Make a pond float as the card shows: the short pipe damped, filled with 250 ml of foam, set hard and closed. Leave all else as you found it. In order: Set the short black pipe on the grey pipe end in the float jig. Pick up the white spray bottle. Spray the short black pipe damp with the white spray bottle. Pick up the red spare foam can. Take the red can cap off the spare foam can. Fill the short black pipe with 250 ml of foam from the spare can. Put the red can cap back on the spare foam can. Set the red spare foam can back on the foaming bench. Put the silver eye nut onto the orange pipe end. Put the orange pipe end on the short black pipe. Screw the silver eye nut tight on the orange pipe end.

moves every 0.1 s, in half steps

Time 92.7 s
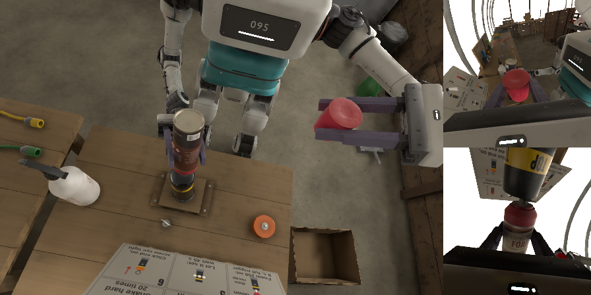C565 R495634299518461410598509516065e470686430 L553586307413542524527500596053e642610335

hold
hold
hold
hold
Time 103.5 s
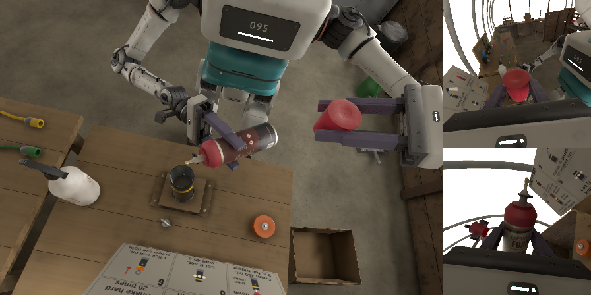C565 R525626301563478426497595469065e435668403 L553586306413542524527500596053e642610335

R520500502487502533500e481474472
R518500504487502533500e482474474
R518500504487502533500
R520500502486502531500
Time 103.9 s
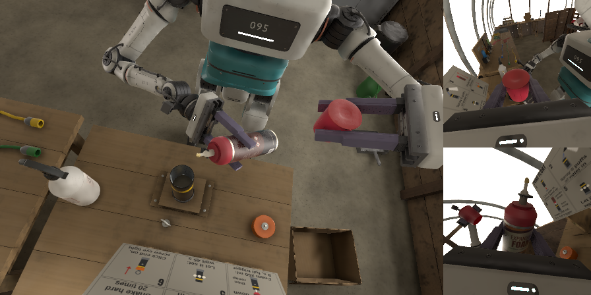C565 R530626302566488426471587460065e431662397 L553586306413542524527500596053e642610335

R517500502486502531500
R516500501487502533500
R516500501487502533500
R517502502487502533500
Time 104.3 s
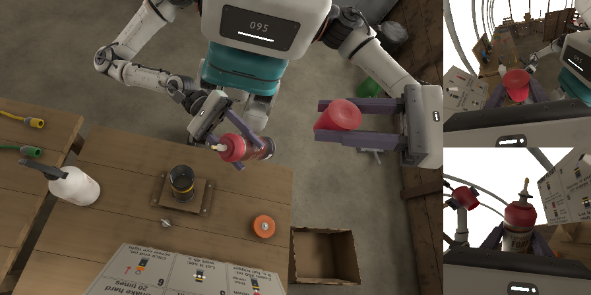C565 R533627302567497426450572452065e429655390 L553587306413542524527500596053e642610335

R517502502487502533500
R517500502486502534500
R517502502485502532500
R517502502486502531500
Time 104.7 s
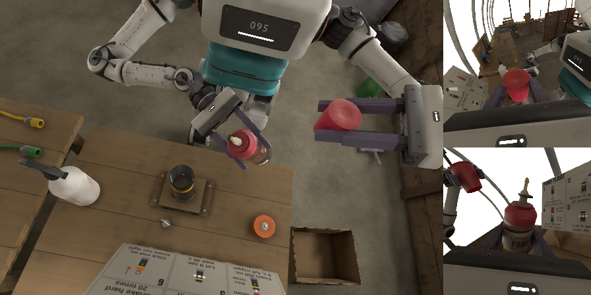C565 R537628302565506424433550446065e428649382 L553587306413542524527500596053e642610335

R517502502487502533500
R517502502487502533500
R518504501487502533500
R518504501487502533500 L497500502499500498500
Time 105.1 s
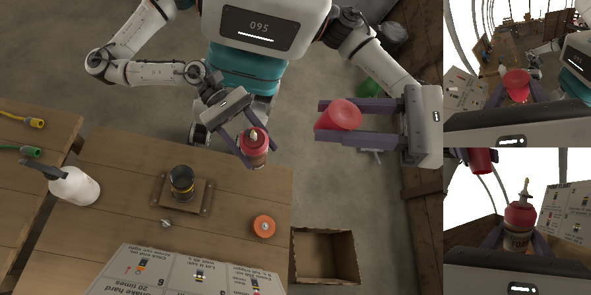C565 R541629303561515422422526444065e431643374 L553587306413542524527500596053e642610335

R517504502486502531500 L475506510498500497500
R514502502488500527500 L446512519495502494500
R511502501492500522500 L426518525493502488500
R507500499494500515500e513494485 L417522527492498486500e469482483
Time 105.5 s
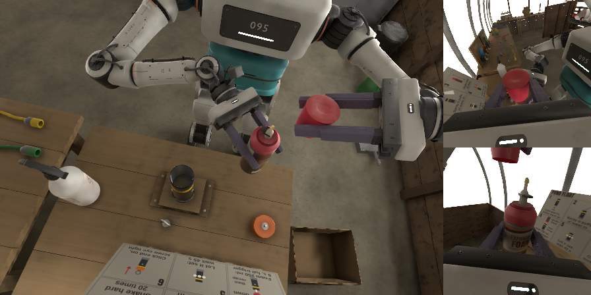C565 R544630303556520420418503443065e435638368 L542589309415548524528502596053e638608332

R503498500 L430524521495498491500e475488487
R501498502 L453522514498498497500
R501498502500502500500 L476514506
L494506502500500500500
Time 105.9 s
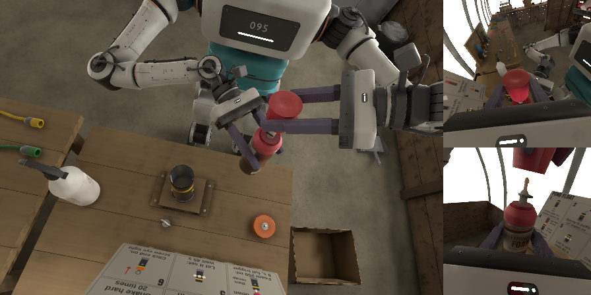C565 R545630303555521419418500443065e436638367 L531594313417552521527503596053e634607330

L500500500
hold
hold
hold
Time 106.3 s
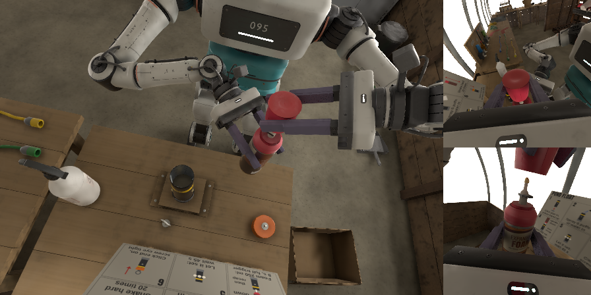C565 R545630303555521419417500444065e436638367 L531594313417552522527503596053e634607330

L501524502499500496500
L502548503498500494500
L502550503
R500498500 L501542502
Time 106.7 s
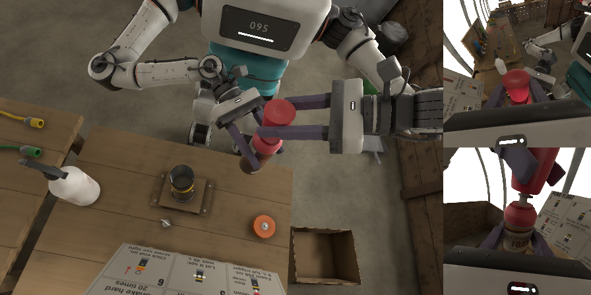C565 R545630303555521419417500444065e436638367 L531602313419554521527503596053e636611331

L500534500
L500524500
L506512498
L512504496
